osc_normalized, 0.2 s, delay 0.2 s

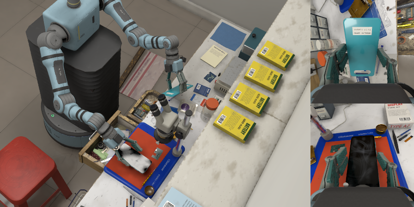R 633 -393 66, 82 3 -57, -5 -99 -13, 75. L 620 17 119, 47 -35 -81, -84 10 -53, 75. Camera 1025 -1138 1739, -23 52 -83, 85 52 10

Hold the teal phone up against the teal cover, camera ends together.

[-0.119, -0.050, 0.076, 0.026, 0.211, 0.020, -0.09, -0.064, -0.081, 0.059, -0.161, 0.111, -0.108, -0.09]
